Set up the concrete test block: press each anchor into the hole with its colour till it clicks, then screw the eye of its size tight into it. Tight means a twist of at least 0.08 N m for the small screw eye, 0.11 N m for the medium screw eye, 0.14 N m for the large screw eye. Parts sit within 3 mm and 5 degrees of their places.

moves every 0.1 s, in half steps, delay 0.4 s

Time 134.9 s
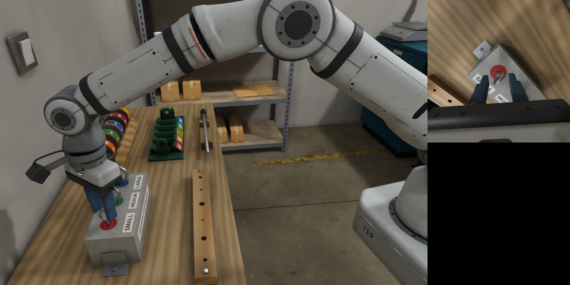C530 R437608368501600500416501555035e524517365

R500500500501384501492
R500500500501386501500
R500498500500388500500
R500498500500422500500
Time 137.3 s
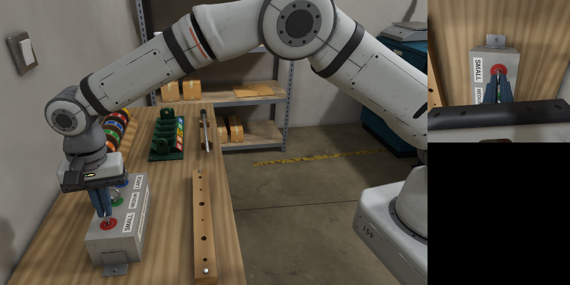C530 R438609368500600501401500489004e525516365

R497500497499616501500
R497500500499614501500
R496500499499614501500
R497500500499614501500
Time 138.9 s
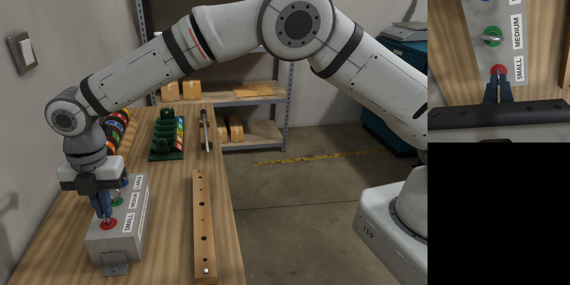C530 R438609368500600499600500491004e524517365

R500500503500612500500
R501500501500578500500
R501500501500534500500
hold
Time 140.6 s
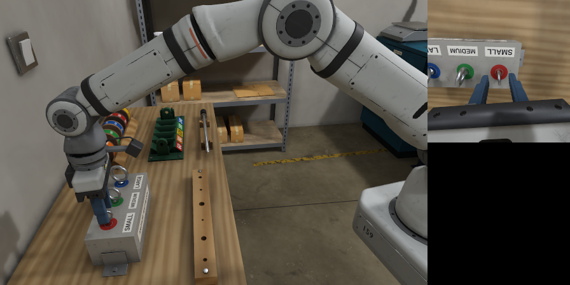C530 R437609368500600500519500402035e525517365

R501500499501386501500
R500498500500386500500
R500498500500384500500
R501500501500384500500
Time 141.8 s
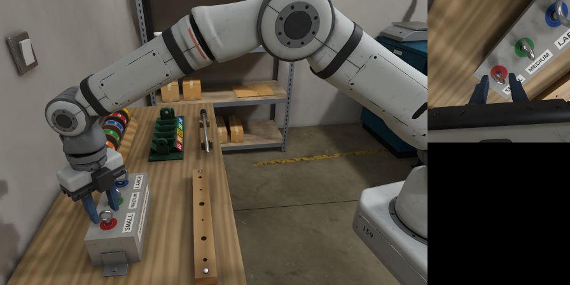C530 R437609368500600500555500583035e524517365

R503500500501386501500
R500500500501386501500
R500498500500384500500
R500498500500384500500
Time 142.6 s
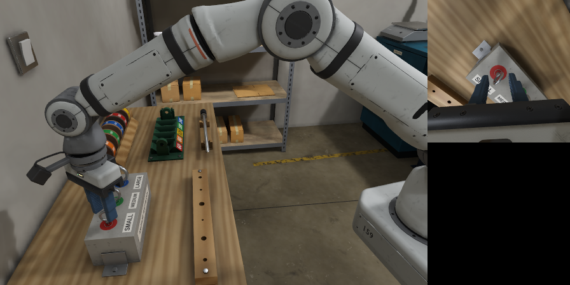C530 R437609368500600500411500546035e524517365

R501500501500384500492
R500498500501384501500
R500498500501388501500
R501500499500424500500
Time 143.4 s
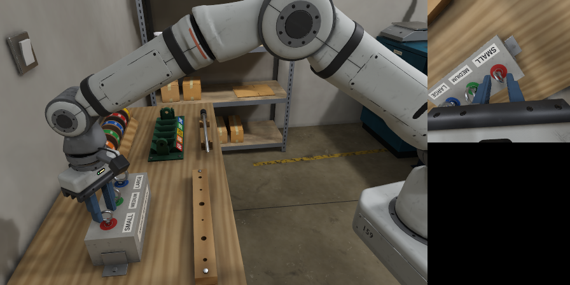C530 R437609368500600501463500407027e525517365

hold
hold
hold
hold
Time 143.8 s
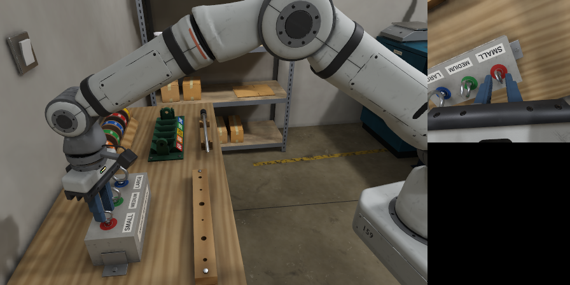C530 R437609368500600500477500403018e524517365

R500500500500502500500
R501500501500538500500
R501500501500582500500
R500500500499608499500
R500500500499614499500
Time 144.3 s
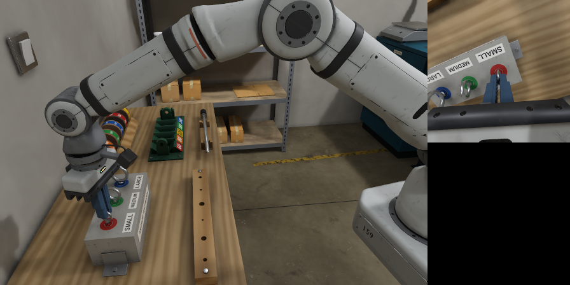C530 R437609368500600500477500403004e525517365

R501500499500614500500
R501500499500614500500
R501500499500614500500
R499500499497616500500
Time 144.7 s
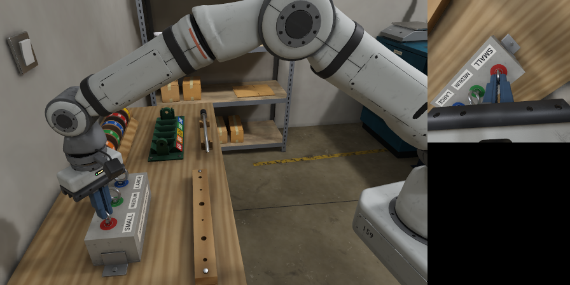C530 R437609368500600500434500425004e524517365

R499500499499616501500
R499500499499614501500
R499500499499614501500
R499500499497616500500
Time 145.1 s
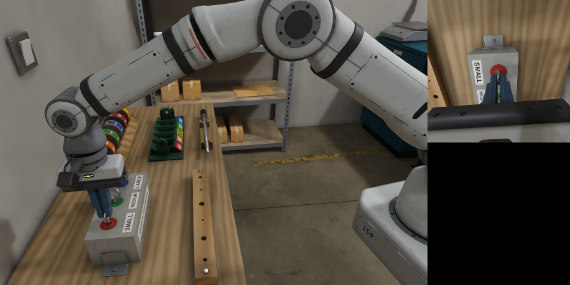C530 R438609368500600501400500499004e524517365

R497500500497616500500
R497500500499614501500
R497500500500614500500
R497500500500616500500
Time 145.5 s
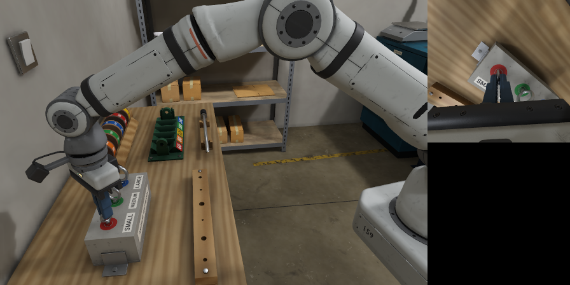C530 R438609368500600501432500574004e525517365

R497500500499616501500
R496500502500614503500
R496500502500614500500
R497500503500616500500
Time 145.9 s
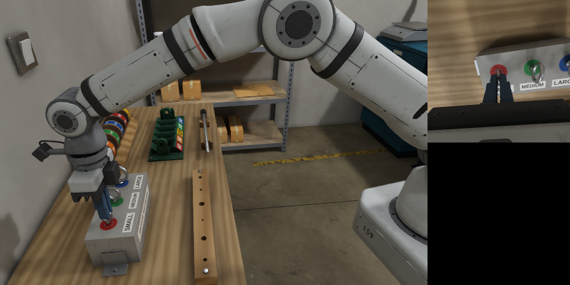C530 R438609368501600500509500600004e524517365

R497500503500616503500
R497500503501614501500
R497500503500614500500
R499500504500616500500
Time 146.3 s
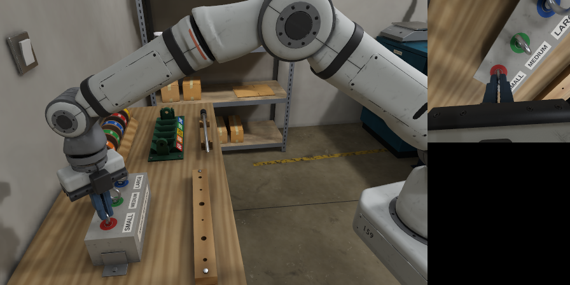C530 R438609368501600500580499560004e524517365

R500500503501616501500
R500500503500614500500
R500500503500614500500
R500500503500612500500
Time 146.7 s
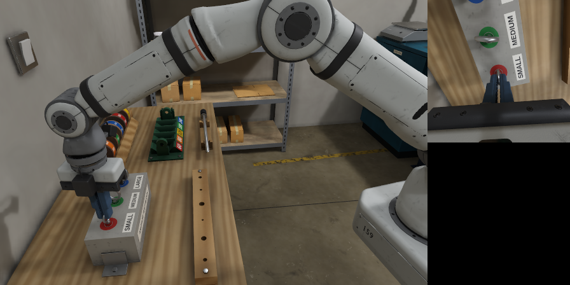C530 R438610368501600500598499480004e524517365

R501500501500578500500
R501500501500534500500
hold
hold
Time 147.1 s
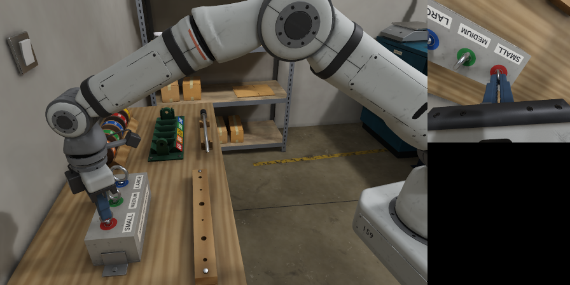C530 R437610368500600500551500414004e524517365

R501500501500498500531
hold
hold
hold
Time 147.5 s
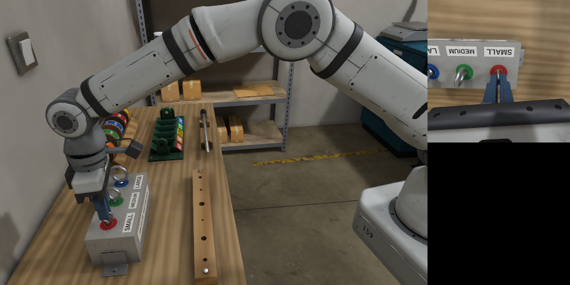C530 R437610368500600500518500402004e524517365

hold
hold
R500500500500498500500
R500500500500464500500
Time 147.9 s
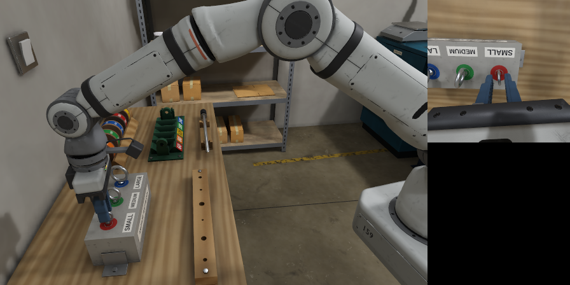C530 R437610368500600500519500402024e524517365

R500500500500418500500
R500498500500392500500
R500500500500386500500
R500500500501386501500
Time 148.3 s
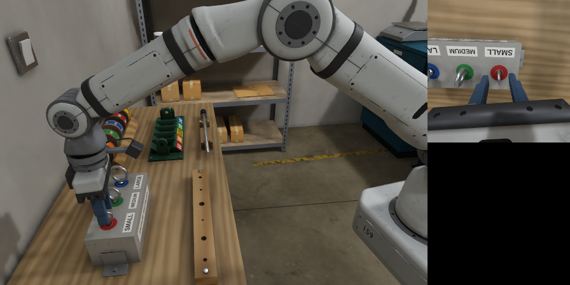C530 R437610368500600500519500402035e524517365

R500500500501386501500
R501498499500384500500
R500498500500384500500
R501500501500386500500
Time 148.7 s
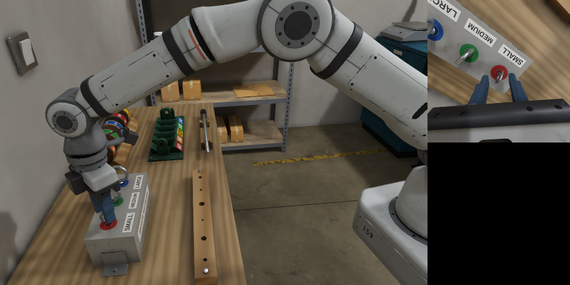C530 R437610368500600500577500437035e524517365

R501500501500386500500
R500500500500386500500
R500500500500384500500
R500500500501384501500
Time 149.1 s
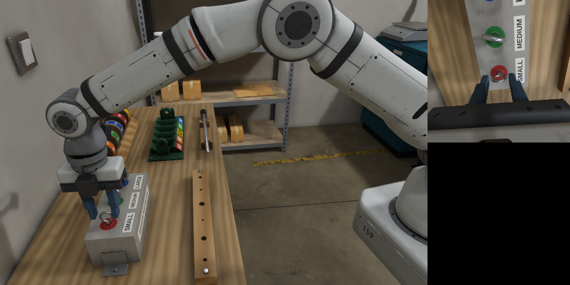C530 R437610368500600500599500515035e524517365

R500498500501386501500
R501498499500386500500
R500500500500386500500
R501500501500386500500
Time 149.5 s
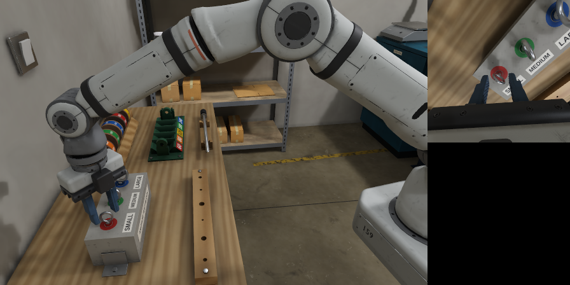C530 R437610368500600500555500584035e524517365

R501500501501384501500
R500500500501384501500
R500500500501386501500
R500498500500386500500
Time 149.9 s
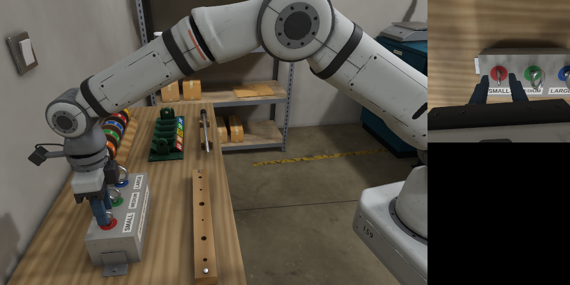C530 R437610368500600500485500599035e524517365

R500498500500386500500
R500500500500386500500
R500500500501384501500
R500500500501384501500
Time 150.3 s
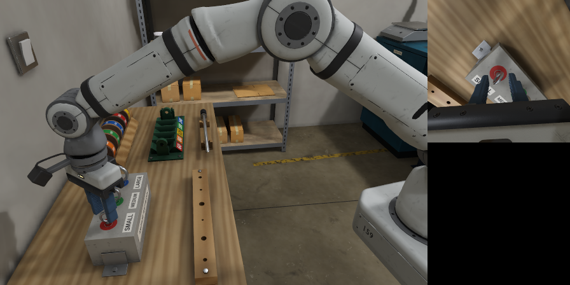C530 R437610368500600500416500555035e524517365

R501498499501386501492
R500500500500386500500
R501500501500388500500
R501500501500422500500
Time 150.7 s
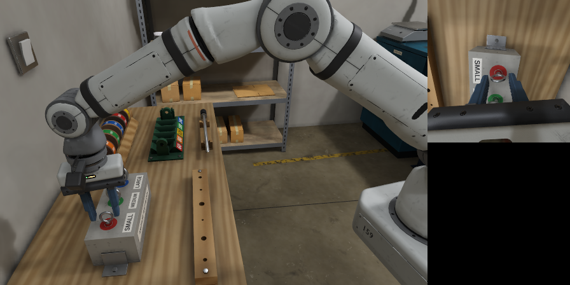C530 R437610368500600500406500465035e524517365

hold
R500498500500494500500
R500500500500500500473
R500500500
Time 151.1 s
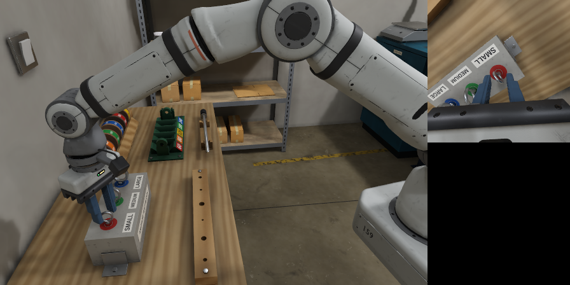C530 R437610368500600500454500411027e524517365

hold
hold
hold
hold
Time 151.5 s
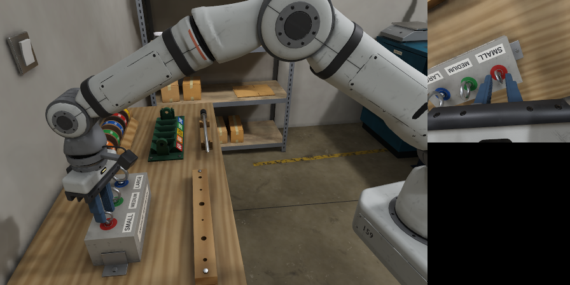C530 R437610368500600500477500403023e524517365

R500500500500502500500
R500500500500536500500
R500500500500580500500
R500500500500604500500
R500500500500610500500
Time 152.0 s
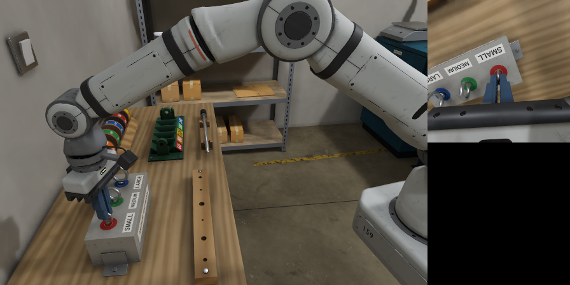C530 R437610368500600500476500403004e524517365

R500500500500610500500
R500500500500610500500
R500500500499610501500
R500500500499612501500
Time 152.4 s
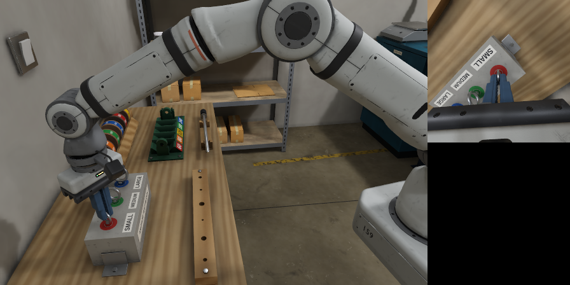C530 R437610368500600500435500424004e524517365

R499500499499612499500
R499500499499610499500
R499500499499610501500
R499500499499612501500
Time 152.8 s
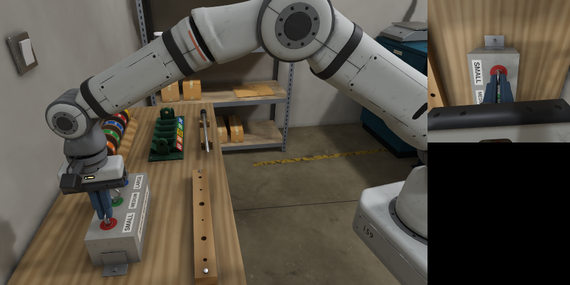C530 R438610368500600501400500494004e524517365

R499500499500612500500
R497500500500610500500
R497500500499610501500
R497500500499608501500
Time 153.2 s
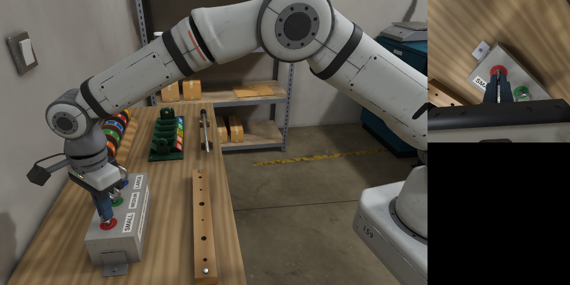C530 R438610368500600500427500568004e524517365

R497500500499576501500
R497500500499536501500
hold
hold
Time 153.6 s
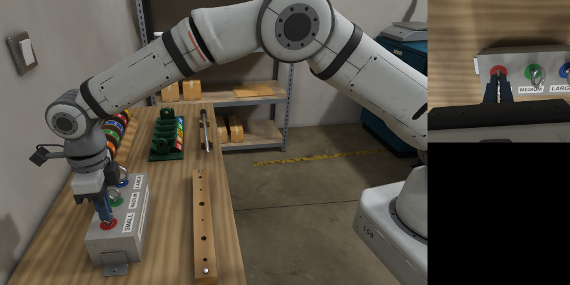C530 R438610368501600500499500600004e524517365

hold
R499500501501500501517
hold
hold
